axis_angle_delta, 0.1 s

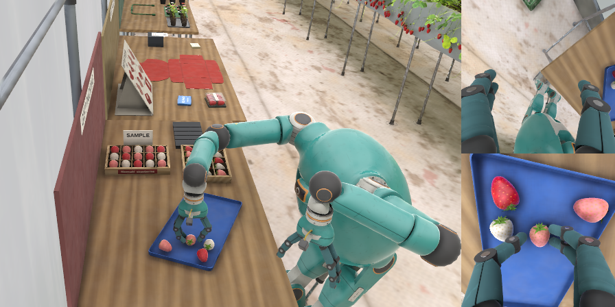R 558 24 34, 0 0 -100, 93 -36 0, 34, tips 0 -27 145, 12 24 147, -12 26 147. L 376 412 225, 0 0 -100, 59 -81 0, 126, tips 0 75 145, 12 -74 147, -12 -74 147. Camera 905 1157 1027, -32 -81 -50, -94 32 8

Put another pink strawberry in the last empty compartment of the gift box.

right position: 0.0 0.0 -0.2; rotation: 0.50 -0.79 0.37 0.1; gripper: 2.5; thumb: 0.0 0.5 0.0; index: 0.0 -0.6 0.0; middle: 0.0 -0.5 0.0
left position: 0.0 0.0 0.0; rotation: 0.63 0.15 -0.77 0.1
